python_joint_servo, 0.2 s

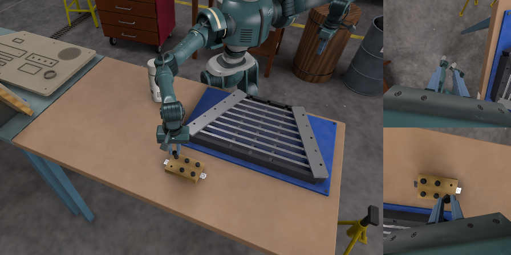R joints 82 65 -68 50 -102 98 12, 477 -608 119, 0 0 -100, -49 -87 0, 17. L joints 123 65 -101 129 112 -96 86, 325 246 209, 0 0 -100, 38 -92 -1, 28. Torso joints 467. Base. Camera 1034 -827 936, -58 30 -75, 47 89 0
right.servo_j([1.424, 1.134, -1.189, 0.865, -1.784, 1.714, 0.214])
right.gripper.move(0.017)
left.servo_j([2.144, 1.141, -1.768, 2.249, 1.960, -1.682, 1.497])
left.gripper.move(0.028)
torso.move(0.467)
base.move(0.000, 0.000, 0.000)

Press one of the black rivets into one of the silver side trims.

right.servo_j([1.467, 1.159, -1.221, 1.051, -1.738, 1.770, 0.379])
right.gripper.move(0.000)
left.servo_j([2.142, 1.142, -1.770, 2.251, 1.956, -1.680, 1.497])
torso.move(0.469)
